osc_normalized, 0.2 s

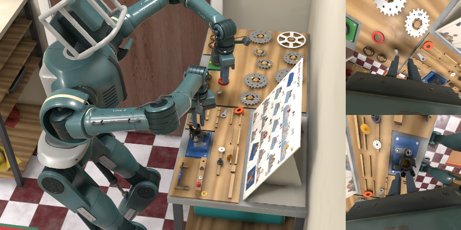R 402 22 79, 0 0 -100, -91 -40 0, 14. L 467 242 112, -1 -1 -100, 33 -94 0, 24. Base. Camera 630 -1411 1428, -16 73 -67, 98 17 -5

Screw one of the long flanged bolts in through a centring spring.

[0.001, 0.000, -0.003, 0.000, 0.000, 0.656, 0.74, 0.000, 0.000, 0.000, 0.000, 0.000, 0.000, 0.57, 0.000, 0.000, 0.000]
